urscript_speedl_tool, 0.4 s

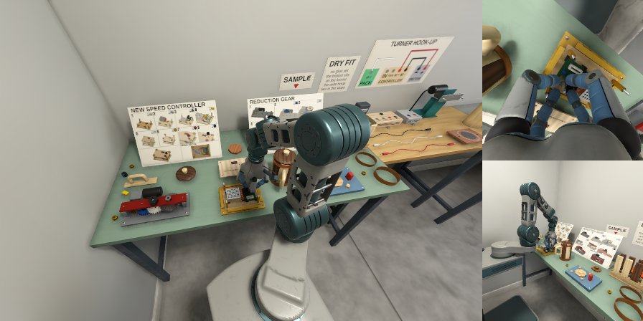R 47 629 467, -5 100 -1, -100 -5 4, 25, tips 0 -20 157, 21 0 157, 0 24 158, -19 0 157. Base. Camera 699, 0 71 70, 100 0 0

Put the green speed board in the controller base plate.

speedl(in_tool([0.001, 0.001, -0.008, 0.00, 0.00, 0.00]), a=5)
rq_move(217)
set_thumb([0.000, 0.000, 0.000])
set_index([-0.002, 0.000, 0.000])
set_middle([0.000, -0.006, 0.001])
set_ring([0.000, 0.000, 0.000])
set_base([0.000, 0.000, 0.000])
